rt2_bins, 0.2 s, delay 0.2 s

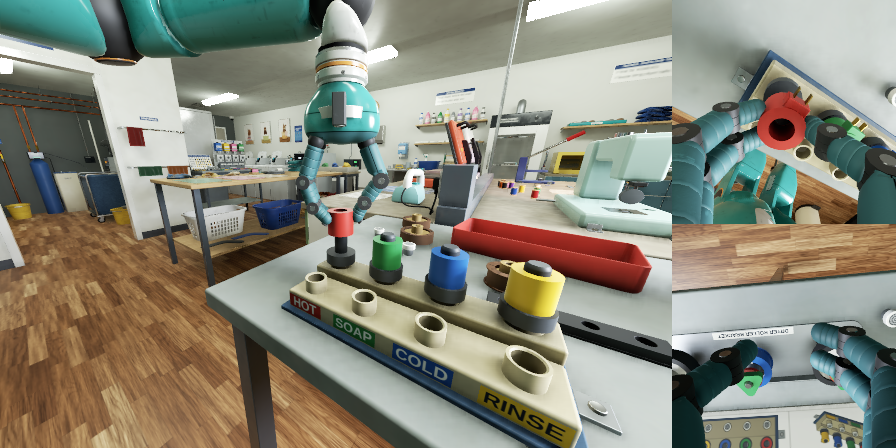R 406 -336 142, 1 0 -100, -15 99 -1, 40, tips 0 -29 146, 12 28 147, -12 28 146. L 378 276 119, 0 -1 -100, 66 -75 1, 24, tips 0 20 145, 12 -21 146, -12 -19 146. Base. Camera 172 68 187, 66 70 -28, 73 -68 0

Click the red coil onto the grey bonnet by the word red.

0 128 128 128 128 128 128 174 128 128 128 128 128 128 128 128 128 128 128 122 128 128 128 237 128 128 128 128 128 128 128 128 128 128 128 128
